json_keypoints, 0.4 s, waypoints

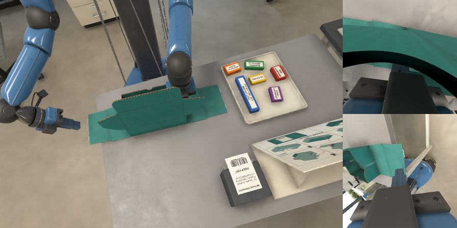R 470 -287 68, 1 56 -83, 2 -83 -56, 0. L 461 120 55, 0 -1 -100, 2 -100 1, 2. Base. Camera 862 73 805, -43 0 -90, 19 98 -10
{"right": {"points": [469.6, -354.2, 167.6, 470.1, -278.8, 73.7, 470.5, -295.4, 62.5]}, "left": {"points": [461.0, 120.8, 175.4, 461.0, 108.6, 55.5, 460.6, 130.7, 55.3]}, "base": [0.0, 0.0, 0.000]}

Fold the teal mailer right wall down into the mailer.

{"right": {"points": [471.7, -366.7, 114.3, 470.1, -285.1, 25.7, 470.5, -300.9, 13.4]}, "left": {"points": [461.2, 134.7, 171.7, 461.5, 114.3, 53.0, 461.2, 134.3, 51.3]}}
